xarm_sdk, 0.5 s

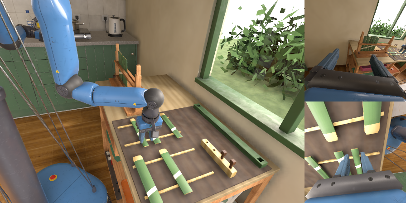R 194 -489 60, 11 13 -99, -77 64 0, 35. L 527 418 294, 54 -83 -14, -84 -55 0, 94. Base. Camera -319 -737 589, 78 35 -52, 45 -89 7
right.set_servo_cartesian([193.5, -489.1, 59.8, 179.9, 9.9, -130.0])
right.set_gripper_position(314)
left.set_servo_cartesian([527.4, 418.2, 293.8, 179.4, -81.8, -56.4])
left.set_gripper_position(850)
base.move(0.0, 0.0, 0.0)

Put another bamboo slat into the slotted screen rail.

right.set_servo_cartesian([193.7, -489.0, 25.6, 179.9, 9.8, -130.0])
left.set_servo_cartesian([527.4, 418.3, 293.8, 179.4, -81.8, -56.4])
base.move(0.0, 0.1, 0.0)
